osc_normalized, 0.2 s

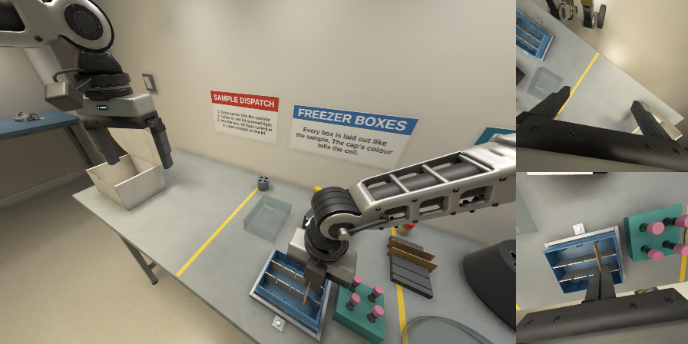R 324 -80 82, 0 1 -100, -39 -92 -1, 1. L 402 286 312, 0 0 -100, 0 100 0, 110. Base. Camera 128 11 481, 83 10 -55, 12 -99 0

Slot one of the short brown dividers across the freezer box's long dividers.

[-0.002, 0.000, -0.033, 0.000, 0.000, 0.000, 1.00, 0.000, 0.000, 0.000, 0.000, 0.000, 0.000, -1.00, 0.000, 0.000, 0.000]
